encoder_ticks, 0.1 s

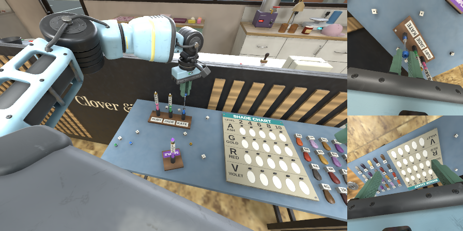R joints 130 58 -83 114 -69 108 -120, 399 -280 1180, 0 0 -100, 0 100 0, 110. L joints 123 22 -111 70 -71 82 -85, 591 159 1037, 0 0 -100, -78 63 0, 14. Torso joints 469. Base. Head 22 47. Camera 146 30 1387, 63 26 -73, 38 -92 0
3524,2702,1100,3341,1261,3271,684,110,3453,2296,790,2839,1237,2976,1079,14,469,0,0,2048,2303,2586

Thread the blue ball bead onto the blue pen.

3524,2702,1100,3341,1261,3271,684,110,3450,2296,789,2837,1235,2973,1078,12,469,0,0,2048,2303,2586
